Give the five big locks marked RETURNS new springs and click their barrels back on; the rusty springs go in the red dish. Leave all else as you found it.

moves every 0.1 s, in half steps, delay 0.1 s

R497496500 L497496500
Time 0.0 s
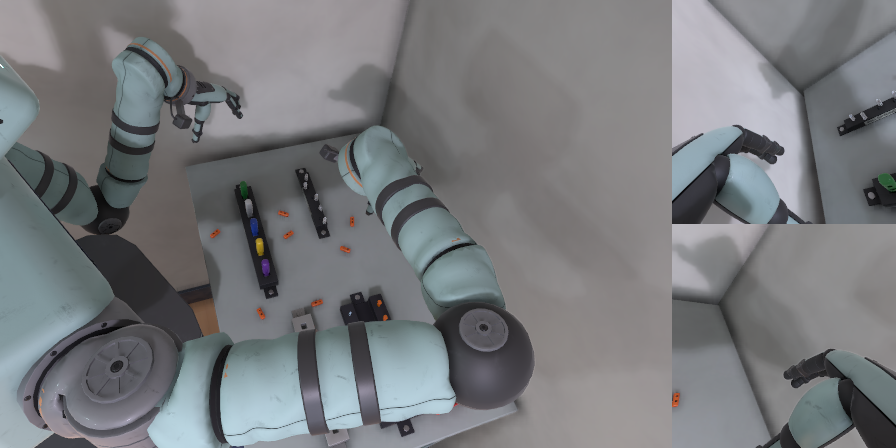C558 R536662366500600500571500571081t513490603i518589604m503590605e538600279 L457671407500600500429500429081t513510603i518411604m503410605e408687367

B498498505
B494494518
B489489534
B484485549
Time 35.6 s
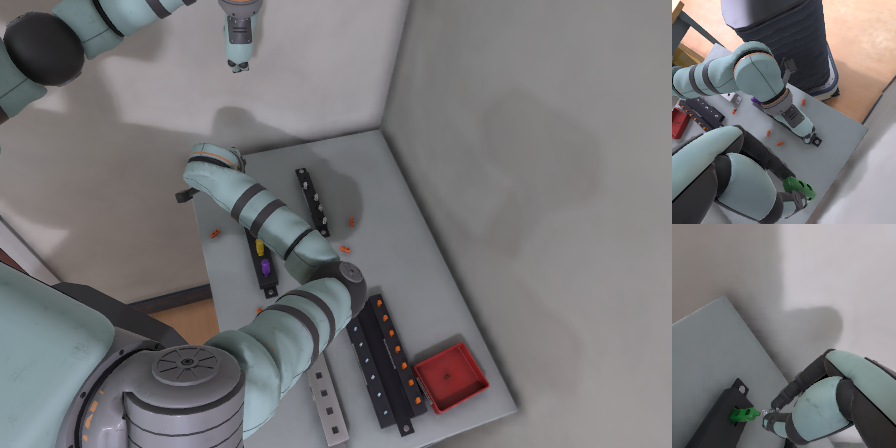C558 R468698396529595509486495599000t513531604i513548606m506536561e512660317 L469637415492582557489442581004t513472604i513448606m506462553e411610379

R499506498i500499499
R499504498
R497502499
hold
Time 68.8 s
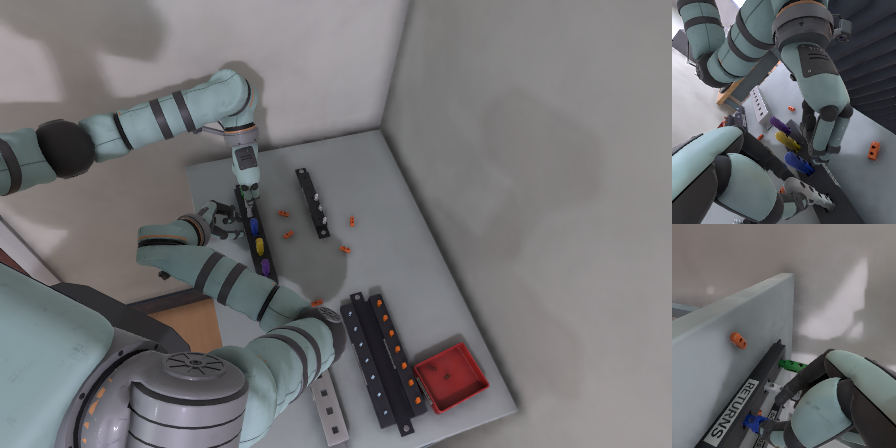C558 R468703372572567517478500597010t513523604i513556605m506536562e506675306 L472697384501600498462502593005t513473604i513449605m506462553e402654373

hold
hold
hold
L498496496
Lt501486496i503515494m500500501
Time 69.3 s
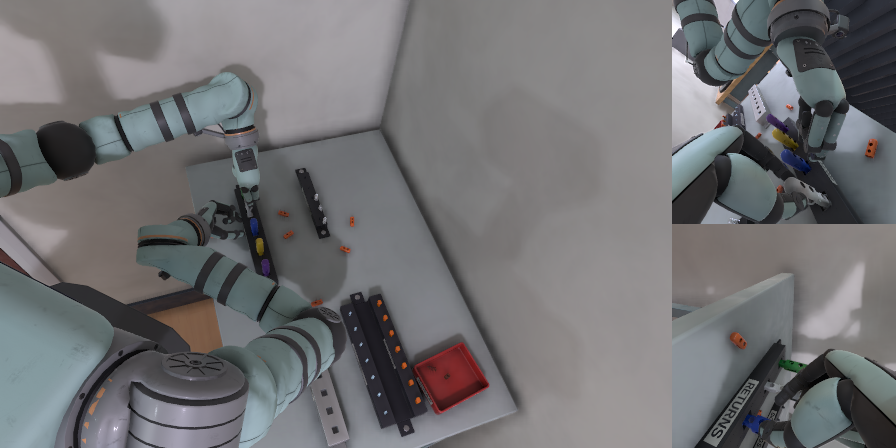C558 R468703372572567517478500597010t513523604i513556605m506536562e506675306 L472698384501600498462502593005t513473604i513449605m506462553e402654373

L497498499t502476490i504524488
Lt503471487i505528484
hold
L498500496500498500500i504528484m500500499
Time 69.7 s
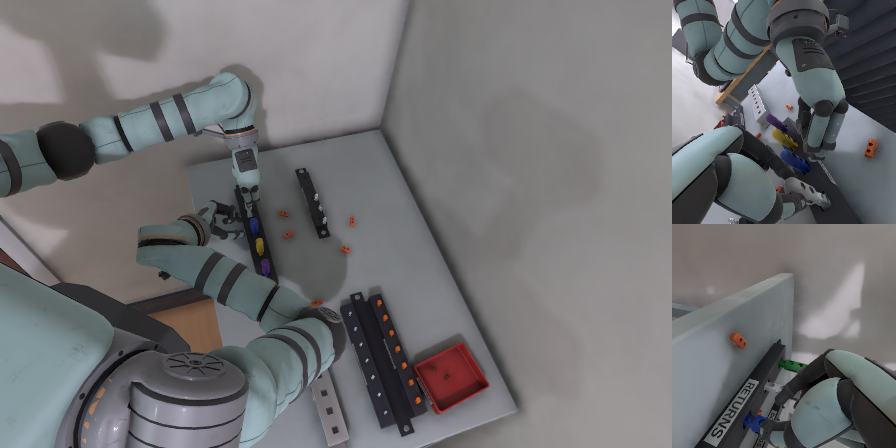C558 R468703372572567517478500597010t513523604i513556605m506536562e506675306 L472698384501600498462502593003t511472604i515451605m506462554e402654373

L498504496500496500500t506471486i504527485
L497508499500494500500
L497510499500494500500
L497508499500496500500
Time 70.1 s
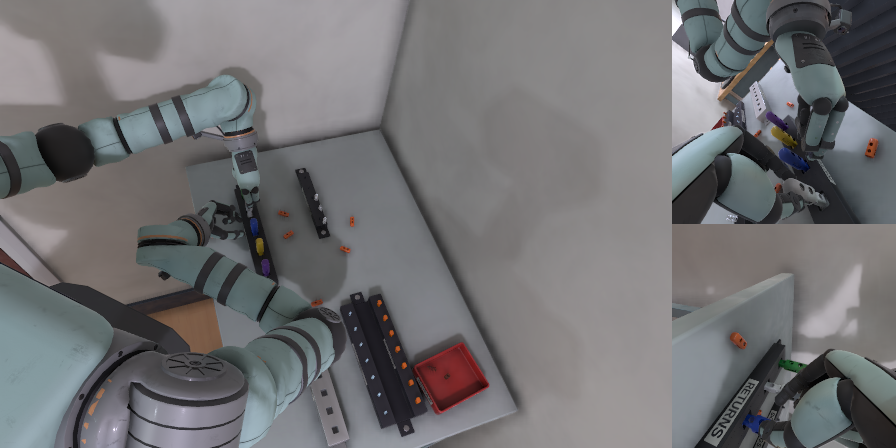C558 R468703371572567517478500597010t513523604i513556605m506536562e506675306 L472699384501600498459502591003t510472604i514451605m506462553e402655373

hold
Lt508471486i505527485
hold
hold
